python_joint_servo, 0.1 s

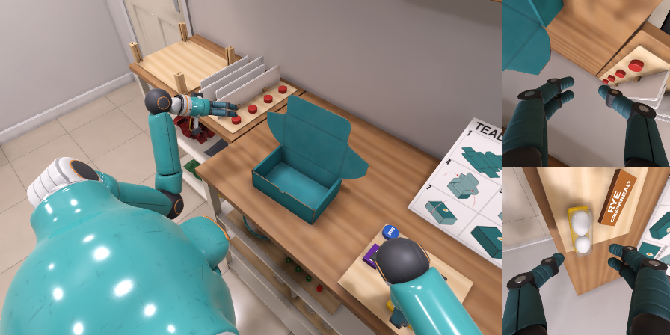R joints 52 92 -37 135 70 -96 65, 382 -383 995, 31 -33 -89, 94 -7 35, 66, tips 0 -42 146, 12 41 147, -12 41 147. L joints 39 5 37 127 27 -105 -82, 517 315 1030, 82 -24 -52, -5 88 -48, 36, tips 0 27 145, 12 -25 147, -12 -26 147. Torso joints 478. Base. Camera 35 -282 1646, 45 47 -76, 69 -72 -4
right.servo_j([0.913, 1.598, -0.649, 2.361, 1.227, -1.668, 1.138])
right.gripper.move(0.066)
right.move_thumb(0.000, -0.042, 0.146)
right.move_index(0.012, 0.041, 0.147)
right.move_middle(-0.012, 0.041, 0.147)
left.servo_j([0.674, 0.080, 0.647, 2.222, 0.475, -1.830, -1.431])
left.gripper.move(0.036)
left.move_thumb(0.000, 0.027, 0.145)
left.move_index(0.012, -0.025, 0.147)
left.move_middle(-0.012, -0.026, 0.147)
torso.move(0.478)
base.move(0.000, 0.000, 0.000)

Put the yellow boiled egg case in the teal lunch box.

right.servo_j([0.876, 1.588, -0.668, 2.343, 1.178, -1.634, 1.129])
right.move_index(0.012, 0.041, 0.146)
left.servo_j([0.675, 0.080, 0.645, 2.222, 0.474, -1.830, -1.431])
left.move_thumb(0.000, 0.028, 0.145)
left.move_index(0.012, -0.025, 0.146)
